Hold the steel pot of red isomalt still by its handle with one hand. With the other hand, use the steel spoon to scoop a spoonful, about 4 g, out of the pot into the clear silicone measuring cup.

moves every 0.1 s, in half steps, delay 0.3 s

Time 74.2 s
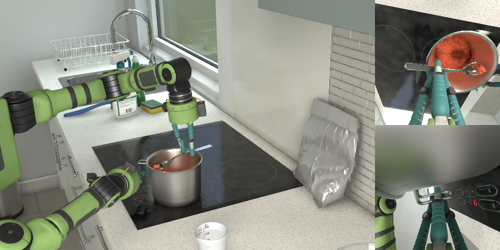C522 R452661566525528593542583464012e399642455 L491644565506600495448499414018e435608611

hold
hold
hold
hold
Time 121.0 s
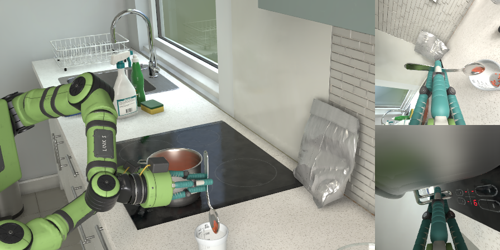C522 R452661566525528593542583464012e399642455 L499630490589518542526556421017e435588528

hold
hold
hold
hold
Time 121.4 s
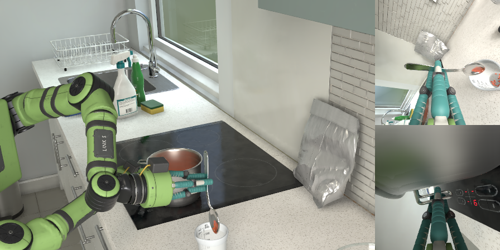C522 R452661566525528593542583464012e399642455 L499630490589518542526556421017e435588528

hold
hold
hold
hold
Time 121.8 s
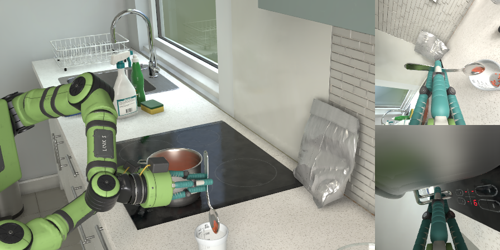C522 R452661566525528593542583464012e399642455 L499630490589518542526556421017e435588528

hold
hold
hold
hold
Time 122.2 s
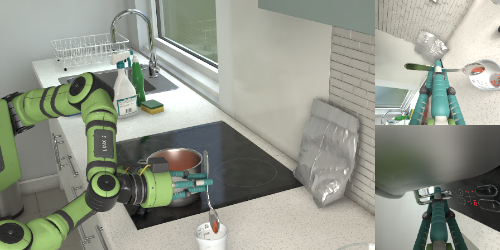C522 R452661566525528593542583464012e399642455 L499630490589518542526556421017e435588528

hold
hold
hold
hold
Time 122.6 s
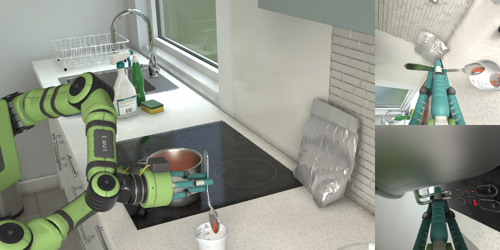C522 R452661566525528593542583464012e399642455 L499630490589518542526556421017e435588528

hold
hold
hold
hold
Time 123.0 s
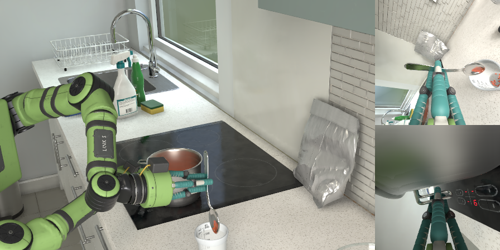C522 R453661566525528593542583464012e399642455 L499630490589518542526556421017e435588528

hold
hold
hold
hold
